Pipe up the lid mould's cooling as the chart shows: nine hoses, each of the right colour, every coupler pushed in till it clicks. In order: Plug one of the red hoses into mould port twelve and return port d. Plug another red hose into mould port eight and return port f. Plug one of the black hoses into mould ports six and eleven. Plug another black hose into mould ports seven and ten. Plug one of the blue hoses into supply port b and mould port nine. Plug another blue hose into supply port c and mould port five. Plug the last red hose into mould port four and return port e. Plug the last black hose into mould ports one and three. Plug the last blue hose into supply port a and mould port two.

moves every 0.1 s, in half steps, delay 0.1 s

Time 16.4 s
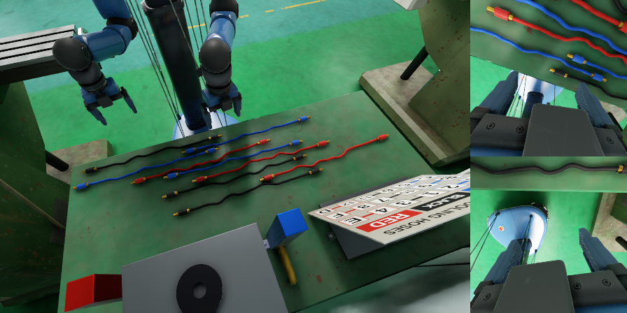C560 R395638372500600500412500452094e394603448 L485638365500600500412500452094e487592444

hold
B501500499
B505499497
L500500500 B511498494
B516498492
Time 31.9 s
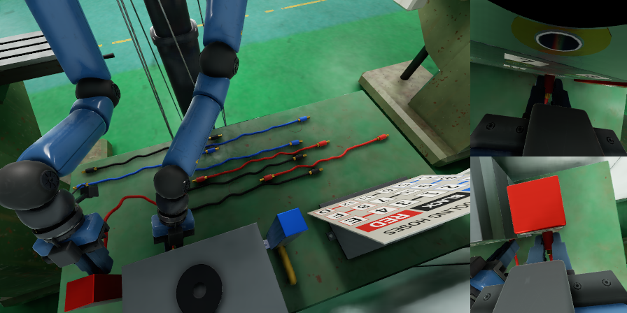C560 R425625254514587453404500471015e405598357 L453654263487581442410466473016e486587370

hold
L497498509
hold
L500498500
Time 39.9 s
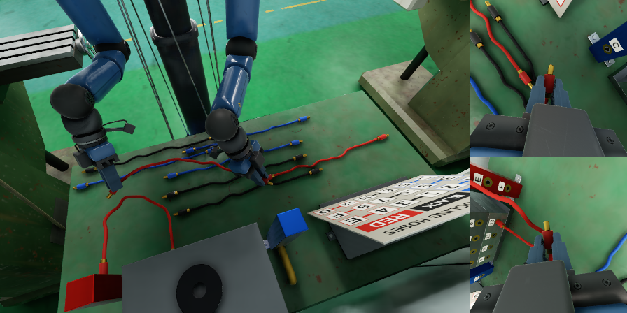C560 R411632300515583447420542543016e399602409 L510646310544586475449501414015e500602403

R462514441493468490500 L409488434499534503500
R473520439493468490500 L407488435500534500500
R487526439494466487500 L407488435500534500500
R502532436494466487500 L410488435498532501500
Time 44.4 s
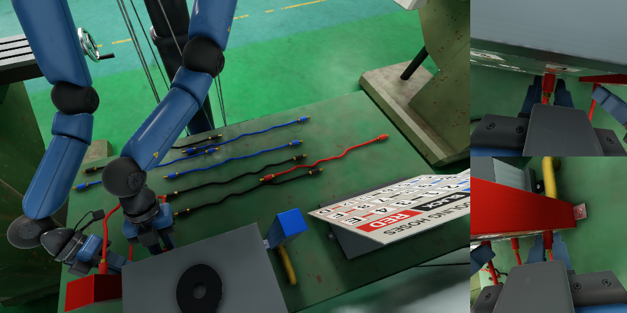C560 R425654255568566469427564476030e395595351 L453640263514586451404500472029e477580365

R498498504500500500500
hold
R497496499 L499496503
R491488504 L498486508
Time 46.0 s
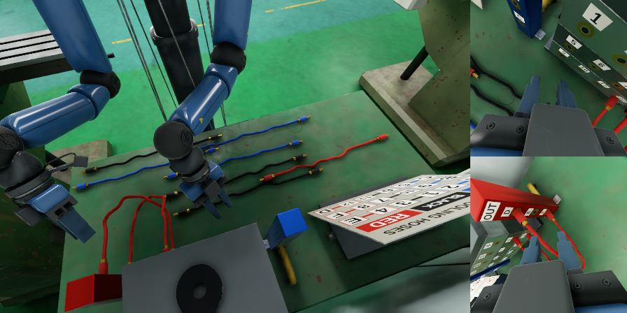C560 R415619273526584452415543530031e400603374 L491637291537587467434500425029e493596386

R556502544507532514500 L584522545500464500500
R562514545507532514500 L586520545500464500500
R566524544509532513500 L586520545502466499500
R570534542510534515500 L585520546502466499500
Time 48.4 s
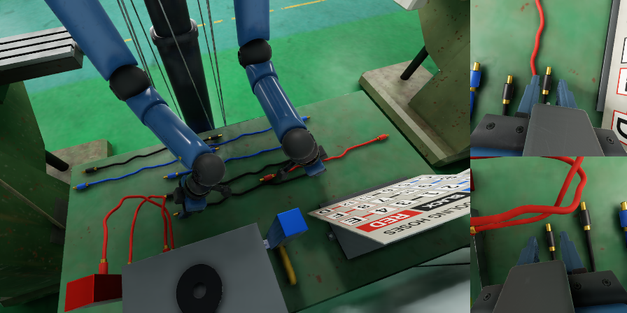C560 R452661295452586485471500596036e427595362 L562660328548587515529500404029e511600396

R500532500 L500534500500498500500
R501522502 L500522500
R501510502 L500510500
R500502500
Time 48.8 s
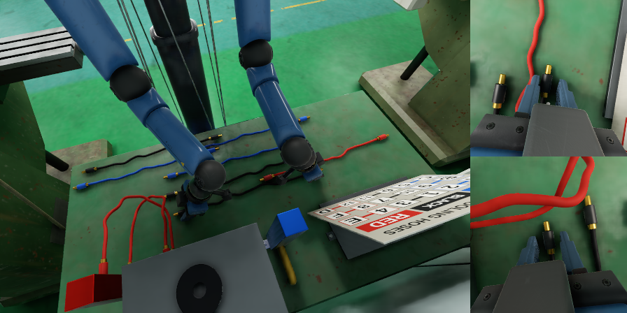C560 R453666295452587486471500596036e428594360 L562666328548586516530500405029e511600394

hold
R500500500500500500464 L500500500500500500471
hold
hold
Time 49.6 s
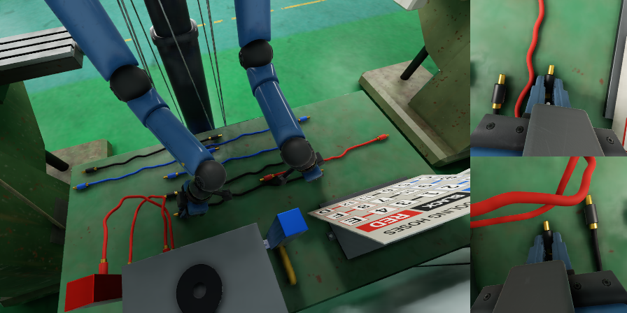C560 R453666295452587486471500596016e428594360 L562666328548586515530500405015e511600394

hold
R498492501 L500492500
R498482501 L498480501
R500466500 L497466502
R502448499 L495450503
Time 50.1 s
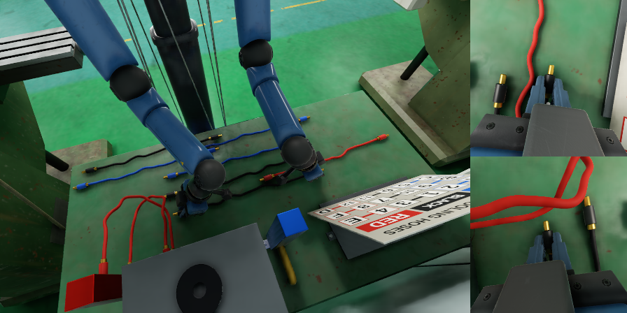C560 R452664295452587486471500596016e427595361 L562663328548587515530500405015e511600395

R503452501 L496452505
R501470502 L496472505
R500486500 L498488501
hold
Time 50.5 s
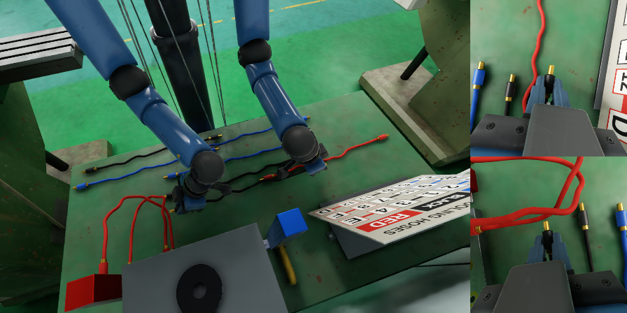C560 R453655295452587486471500596016e427595362 L561655329548586515530500405015e510600397

hold
hold
hold
R501496497500494500500 L499492498498506501500
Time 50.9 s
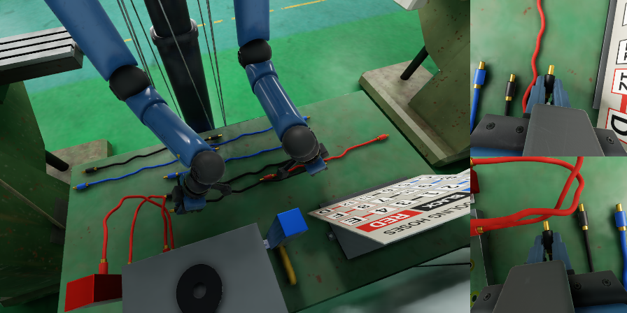C560 R453655295452587486471500596016e427595362 L561655329548586516530500405015e510600396

R503492493500488500500 L500484493498512501500
R505490489500478500500 L495478486497522502500
R505490487500470500500 L490474478495530503500
R509490484499466498500 L479474473495534503500
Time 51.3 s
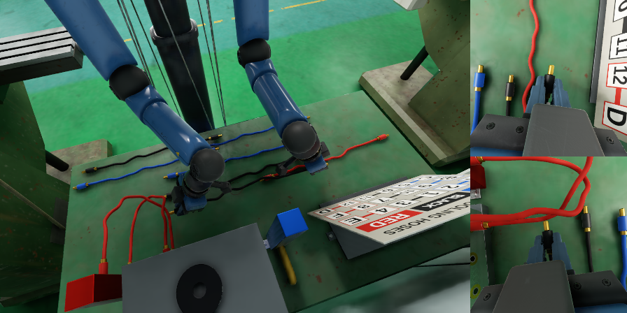C560 R454653293454587480459499591016e425596364 L560651326548587507518499402015e510601399

R512492482499464498500 L467476469495536503500
R513496484500464500500 L456480464492536503500
R515498483500464500500 L447486461493536505500
R512502482500464500500 L443490459493536505500
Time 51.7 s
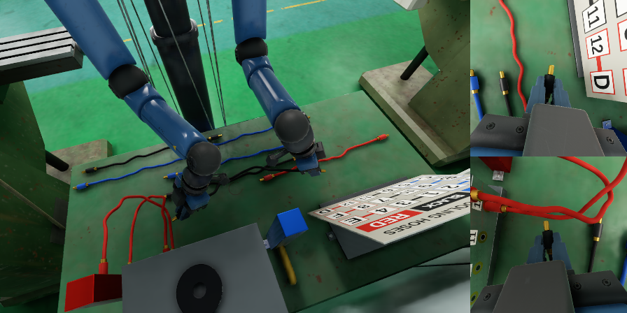C560 R456652290462587468436500577016e423597366 L552646319546588490490494401015e507602402

R512504482500464500500 L440492458493536505500
R512502482499464498500 L436492459492536503500
R509502482499464498500 L434490460492536503500
R508502483500464500500 L434492460495536503500
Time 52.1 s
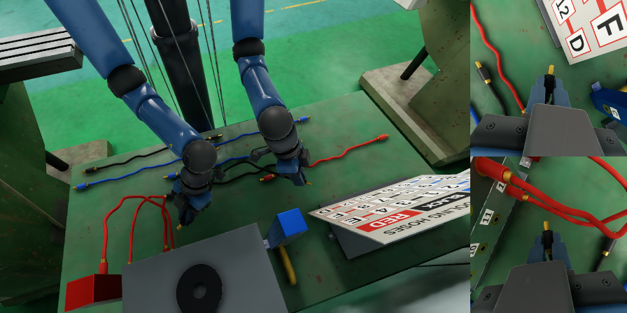C560 R459653285473587459417500555016e420599368 L539644310539588474463489408015e505602404

R509502482500462500500 L435492457495538503500
R508502480500462500500 L433492459493538505500
R508504483500464500500 L433494459493536505500
R509502482499464498500 L433492459493536505500
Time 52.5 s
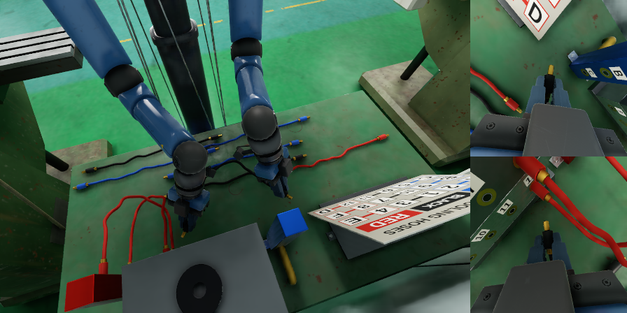C560 R461654281485587453404499529016e417600370 L524643300527588461439484423015e504602402

R509502482499464498500 L431492460493536505500
R509502484500464500500 L432492461493536505500
R509502484500464500500 L432490461492536503500
R509502484500464500500 L432492461492536503500
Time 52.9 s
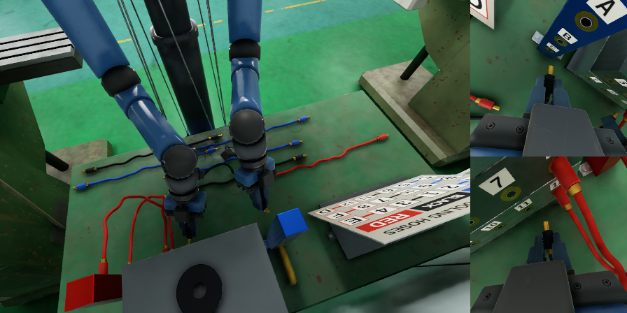C560 R463654277499587450400500501016e415600370 L509641291513586451420479443015e503601399

R507502486500464500500 L435492462493536505500
R507500488500468500500 L444492468495530503500
R503500491500476500500 L453494474495524503500
R503498493499484498500 L472496483497516502500
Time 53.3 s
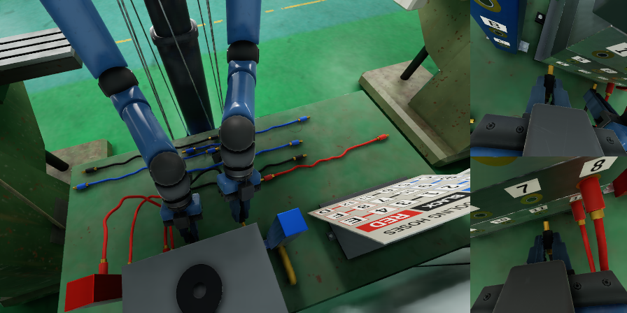C560 R464655274512587452403500476016e414600369 L495640283498584446409476466015e501600394

R501498497500492500500 L487496492498508501500
hold
hold
hold
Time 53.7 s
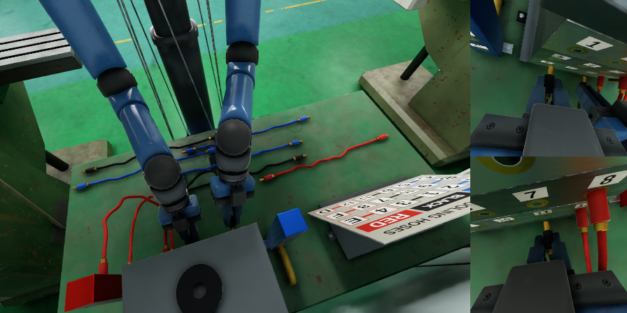C560 R465655273515587453404500470016e414600369 L492639282494583445408474471015e501600393

R500500500 L500500500
hold
R499500498
R499498496
R502498492
R504498488
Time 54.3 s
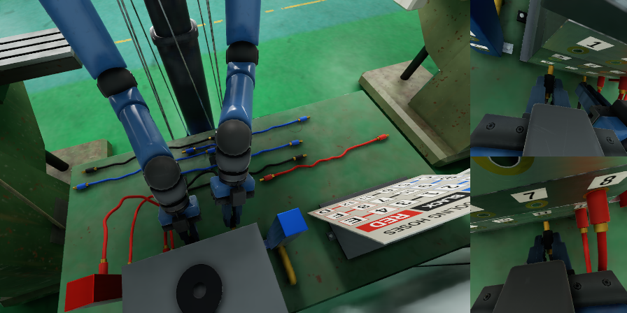C560 R465655272515587453404500471016e414600368 L492639281494583445408474471015e501600393

R506498484
R507498478
R506498474
R509500467
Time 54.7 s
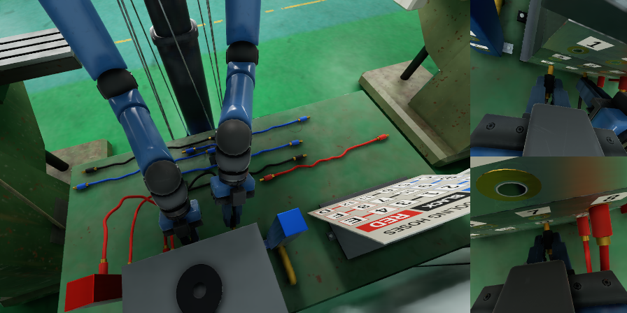C560 R466655269514587453405500470016e416598364 L492639282494583445408474471015e501600393

R509500470
R509498467
hold
R508498476 L501504494
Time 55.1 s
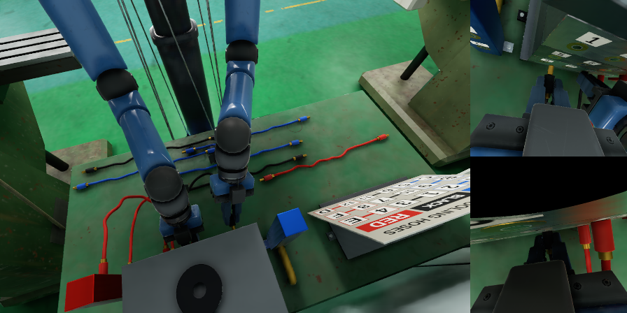C560 R466655267514588455404500470015e418597361 L492639282494583445408474471015e501600393

hold
hold
R504498485
R501498494
R499498503
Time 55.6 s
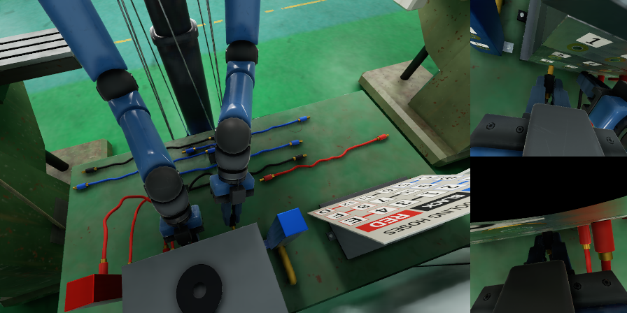C560 R466655267514588454404500470015e417598362 L492639282494583445408474471015e501600393

R497498507
R498498508
hold
hold
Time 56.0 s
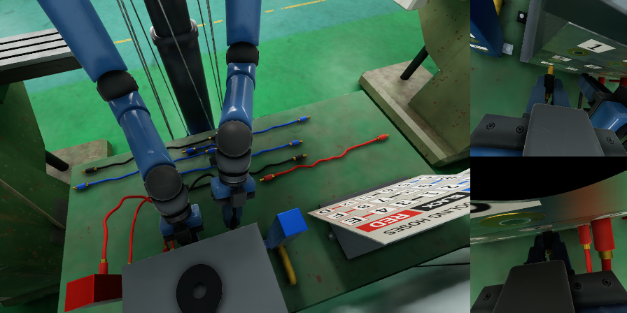C560 R466655267515587452404500471016e416598363 L492640281494583445408474471015e501600393

hold
R498498508500500500514
hold
hold
hold
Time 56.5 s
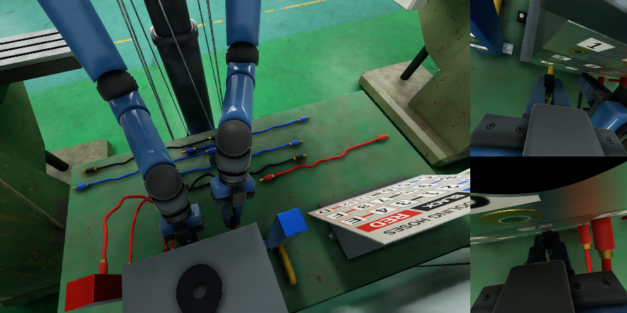C560 R466655267515587452404500471024e416598364 L492640281494583445408474471015e501600393

hold
R498500501
R499500498
R498492504
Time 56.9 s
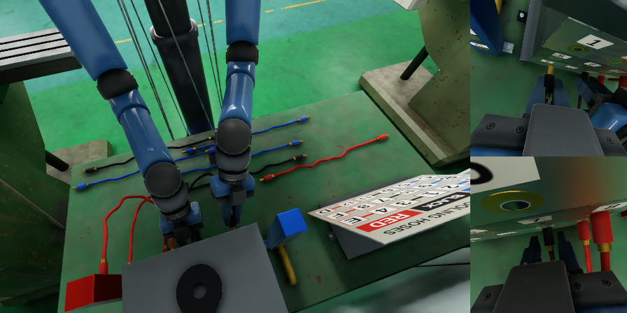C560 R466655268515587452404500471030e416599364 L492639282494583445408474471015e501600393

R496478512502500499500
R494460523501498497500 L502498503502502499500
R492444534501498494500 L505496507
R486436543503500491500 L501492509501500494500
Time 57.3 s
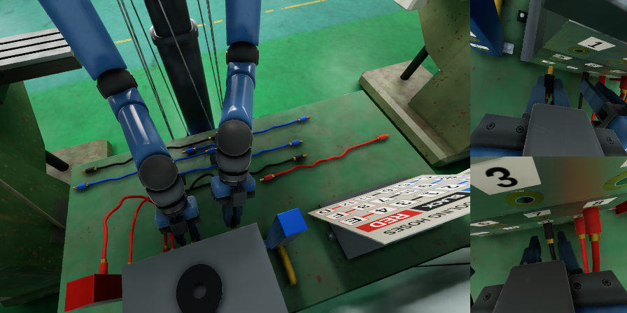C560 R465646273517587453405502470030e413600369 L493639282494584446407475472015e501600393

R477434547504500488500 L494492509502500489500
R459444550504500485500 L476496500506500484500
R447460550506500481500 L457498490508500480500
R443482544506500481500 L446500481507498478500
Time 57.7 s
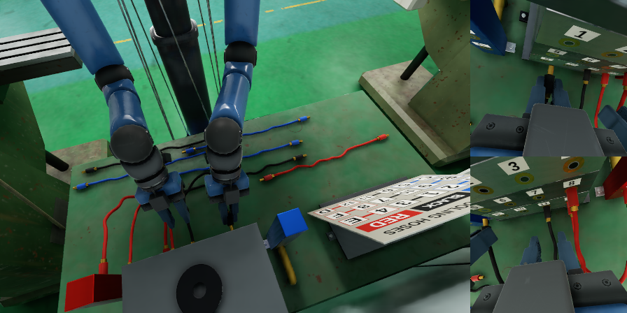C560 R457634284527586456406514470030e406603379 L488638282504586449405487471015e498599390

R449502535506500481500 L443504476505498479500
R463510523505500487500 L457504479504500485500
R479510512503500491500 L473502485502500492500
R492506506 L487502492501500497500
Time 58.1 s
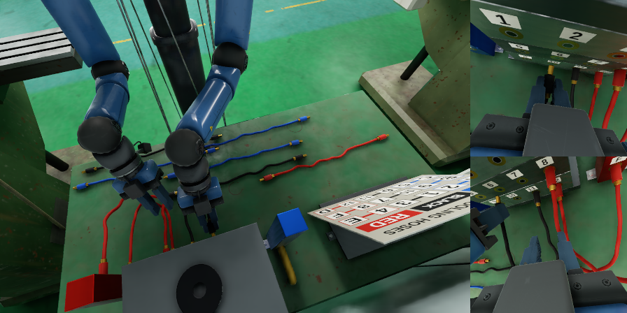C560 R448635290537584459408526471030e401604387 L478639278515586451405500470015e492595383

hold
hold
hold
hold
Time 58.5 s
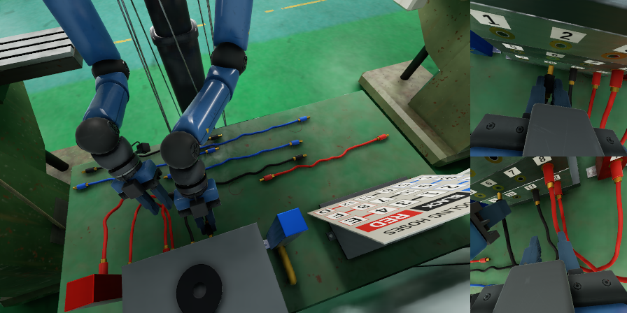C560 R448635290537584459408526471030e401604387 L478639277515586452404500470015e492595382

hold
hold
hold
hold
hold
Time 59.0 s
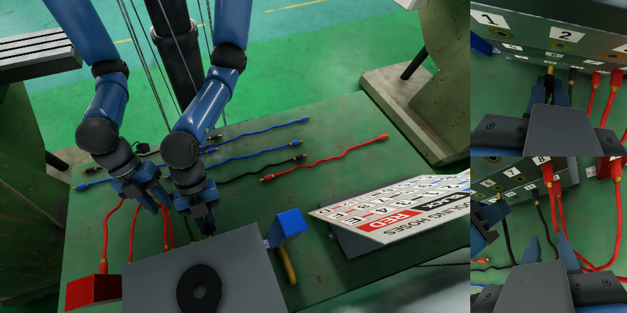C560 R448635290537584459408526471030e401604387 L478639277515586452404500470015e492595382

L501498497
L503498493
L504498488500502500500
L504498485
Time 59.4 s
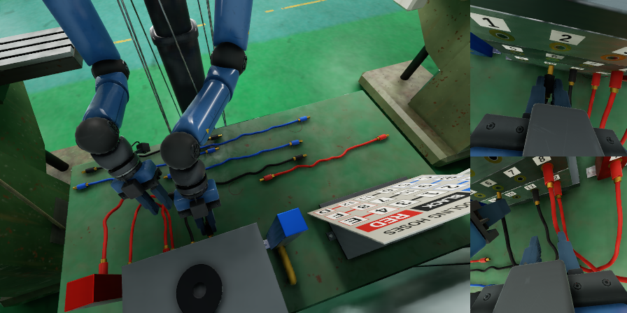C560 R448635290537584459408526471030e401604387 L478639276515586452404500471015e492594381

L506500484
L506500481
L508498476
L510498469
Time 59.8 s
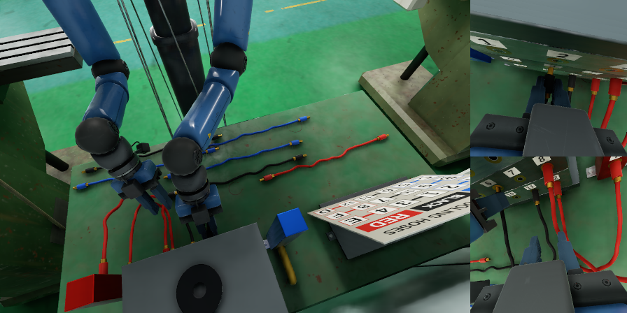C560 R448635290537584459408526471030e401604387 L479639273515586452404500471015e492592377

L510498469
L509500467
L508500473
hold
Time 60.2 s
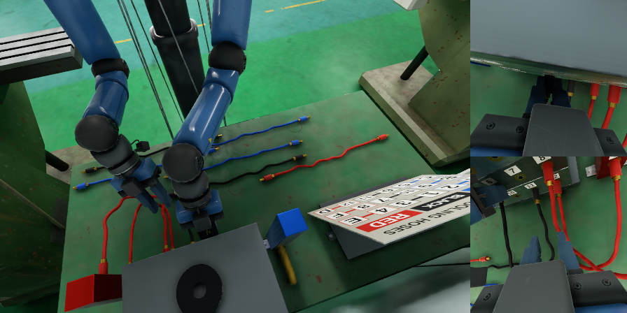C560 R448635291537583459408526471030e401604388 L480639271514587453404501471015e491590375

hold
L506498484
L503498493
L500498500
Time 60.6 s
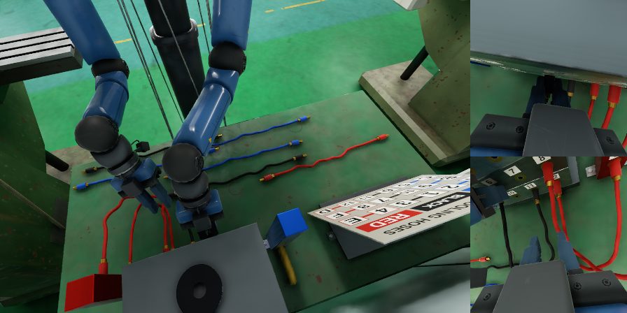C560 R448635290537584459408526471030e401604387 L480639271514587453404500471015e492591376

L499498506
L497498507
hold
hold
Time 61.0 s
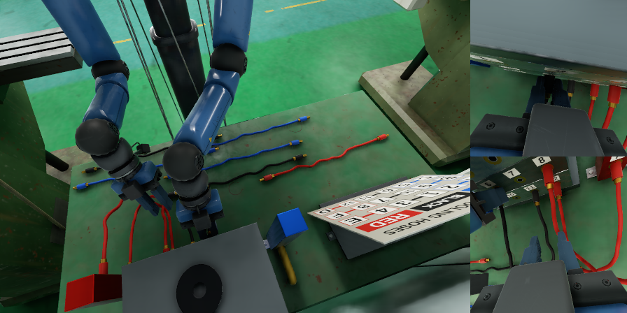C560 R448636289537584459408526471030e401604387 L480639271515586451404500471015e492592377

L499498506500500500514
hold
hold
hold
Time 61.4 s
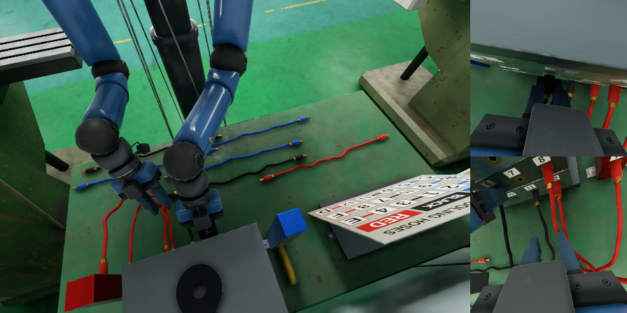C560 R448635290537584459408526471030e401604387 L480639271515586451404500471030e492592377

hold
hold
L499496503
L498486508
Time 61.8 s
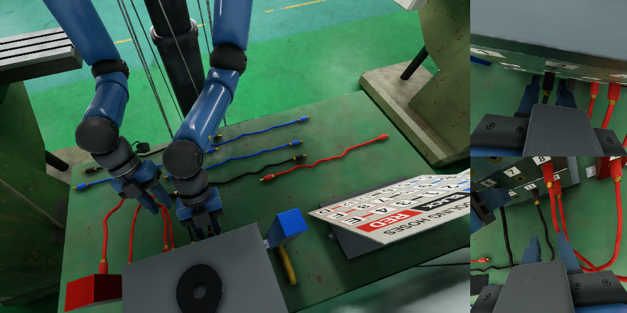C560 R448635290537584459408526471030e401604388 L480639272515586451404500471029e492592378

R499500503500504500500 L501476519500496500500
R498500511500510500500 L510468532500490500500
R496500519500518500500 L523470545500482500500
R496502527500528500500 L542482554500474500500
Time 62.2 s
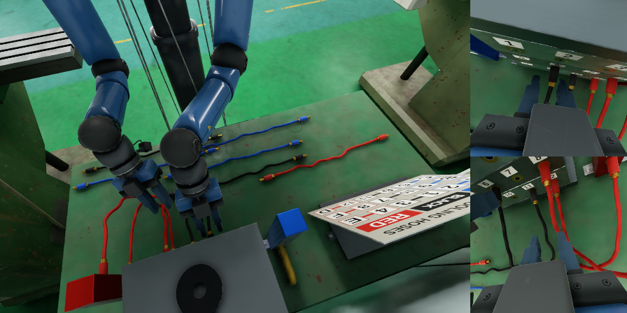C560 R447636292533584457406526478030e400604390 L482633278518586453407500464029e493595383

R500504532501534502500 L554496558501468502500
R504506534501536502500 L560506556501464502500
R505510535500536500506 L562514555500462500500
R508510536500536500500 L562518555500462500500
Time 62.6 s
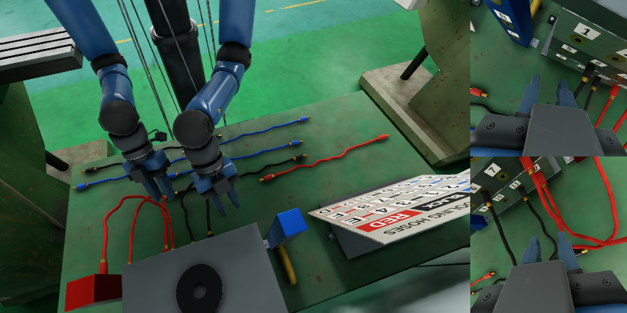C560 R448637299520584450403526505030e396604397 L495634291529586459419499441029e496599391

R509512538500538500500 L559522554502464499500
R510512539500538500500 L560524553502464499500
R510514539501536502500 L562522555502462499500
R511514538501538502500 L559522554500462500500
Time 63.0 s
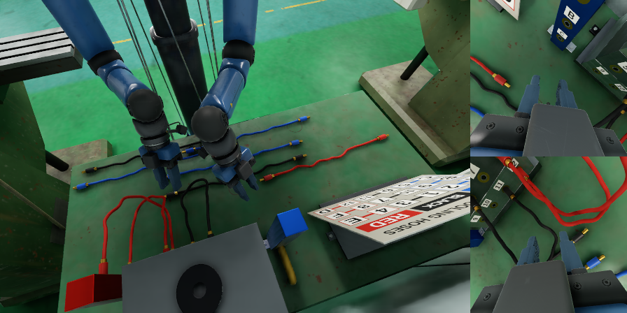C560 R450640308504584446409525532036e394604397 L508639303539587469439499421029e499601399

R511514538500538500500 L559522554500462500500
R511514538502536499500 L559522554502462499500
R511516538502536499500 L559522554502464499500
R513518537500538500500 L557522555500464500500
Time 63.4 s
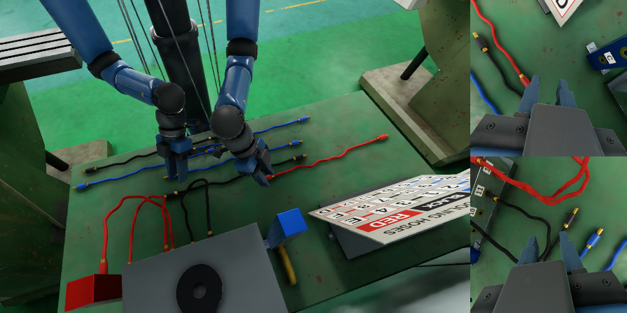C560 R452643317489584447421525557036e395604394 L521644316546587482464500407029e502603405

R513518537501538502500 L557522555500462500500
R513518537503538501500 L558522557502462499500
R516518535502538499500 L557522555502464499500
R518520534500536500500 L556524554500464500500
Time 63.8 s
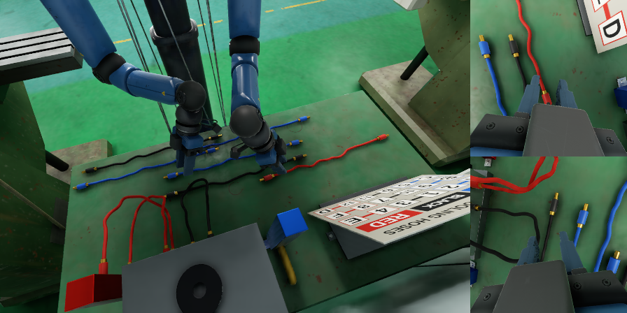C560 R456647325474584453441525577036e401604390 L534649328549587496493500400029e504603410

R521520534501536502500 L556522554500462500500
R524522532503536501500 L554522555502464499500
R524522525500534500500 L547520548502468499500
R521518520500528500500 L538516537502474499500
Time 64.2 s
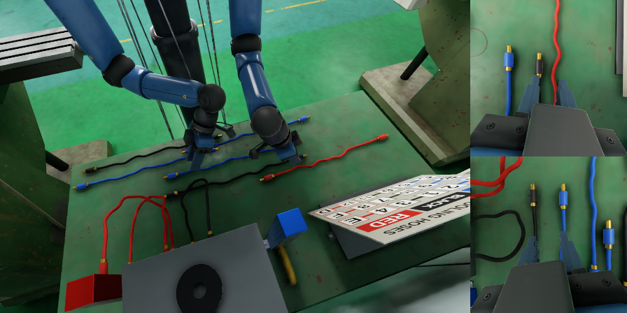C560 R461652331461584462464524590036e410603386 L546654340548587510520500402029e505604413

R515512511502518499500 L524510525499482498500
R508506504502508499500 L511504512499492498500
R502502503 L502500503
hold
